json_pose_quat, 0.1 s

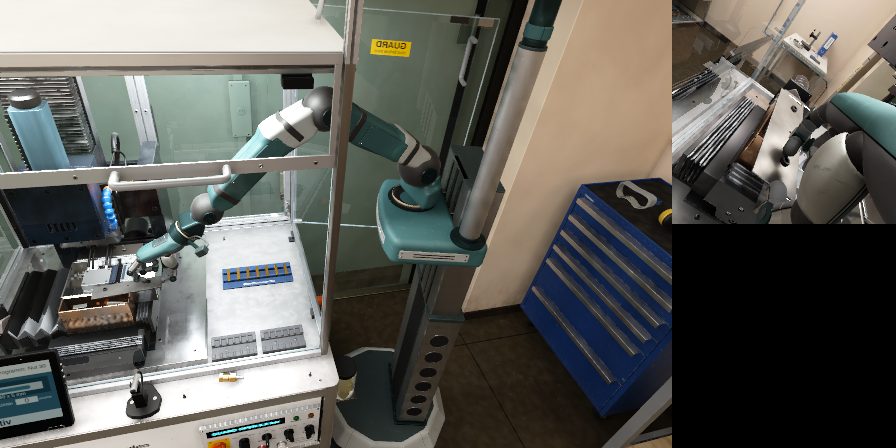R 719 280 1168, 14 17 -98, 96 22 18, 17, tips 16 25 107, 19 68 108, 7 45 63. Base. Camera 323 1013 1958, -4 -79 -62, -100 0 7
{"arm": {"position": [0.719, 0.280, 1.168], "rotation": [0.003, 0.614, 0.782, 0.111], "gripper": 0.017, "thumb": [0.016, 0.025, 0.107], "index": [0.019, 0.068, 0.108], "middle": [0.007, 0.045, 0.063]}, "base": [0.000, 0.000, 0.000]}

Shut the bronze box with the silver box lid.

{"arm": {"position": [0.761, 0.296, 1.166], "rotation": [-0.002, 0.622, 0.774, 0.120], "gripper": 0.001, "thumb": [0.017, 0.036, 0.103], "index": [0.020, 0.056, 0.101], "middle": [0.007, 0.044, 0.063]}}
